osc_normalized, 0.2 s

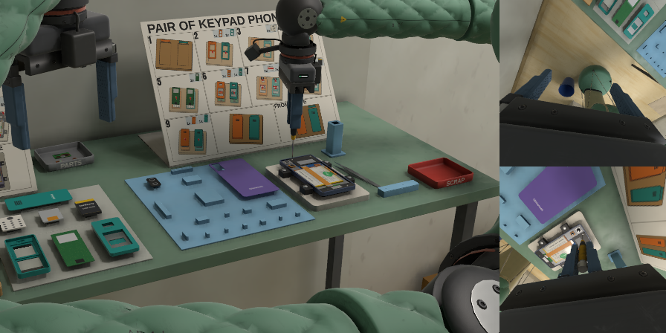R 668 -286 110, 0 0 -100, 76 -65 0, 15. L 550 328 302, 0 0 -100, 0 -100 0, 110. Camera -111 798 604, 58 -71 -41, -77 -64 3

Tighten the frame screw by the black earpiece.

[0.001, 0.000, -0.017, 0.000, 0.001, 0.015, 1.00, 0.000, 0.000, 0.000, 0.000, 0.000, 0.000, -1.00]
